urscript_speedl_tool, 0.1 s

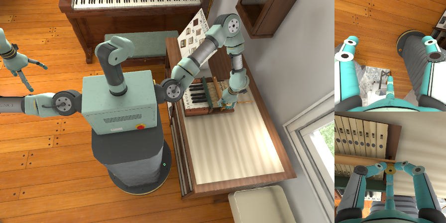R 404 984 584, 0 100 0, -24 0 -97, 20, tips 0 -17 146, 16 10 146, -17 8 146. L -651 782 599, 0 100 0, 64 0 77, 142, tips 0 82 147, 71 -41 147, -71 -41 147. Base. Camera 1082, 4 88 47, 100 -5 0

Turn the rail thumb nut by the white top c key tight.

speedl(in_tool([0.000, 0.000, 0.000, 0.00, 0.00, 0.00]), a=5) # right
rq_move(245) # right
set_thumb([0.000, 0.000, 0.000]) # right
set_index([0.000, 0.000, 0.000]) # right
set_middle([0.000, 0.000, 0.000]) # right
speedl(in_tool([0.000, 0.000, 0.000, 0.00, 0.00, 0.00]), a=5) # left
rq_move(0) # left
set_thumb([0.000, 0.000, 0.000]) # left
set_index([0.000, 0.000, 0.000]) # left
set_middle([0.000, 0.000, 0.000]) # left
set_base([0.000, 0.000, 0.00])
